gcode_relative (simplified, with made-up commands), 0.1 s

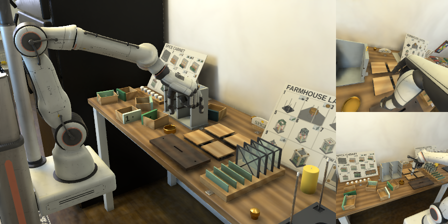R 532 -87 149, 15 9 -99, 78 -62 6, 68, tips 22 6 178, 22 129 180, 9 62 104, -14 57 92, -30 56 83. Base. Camera -219 -1158 694, 48 78 -39, 85 -53 -2

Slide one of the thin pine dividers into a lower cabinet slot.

G91 G1 X1.7 Y-1.3 Z-6.0 A0.7 B-0.6 C-3.4 S80.7
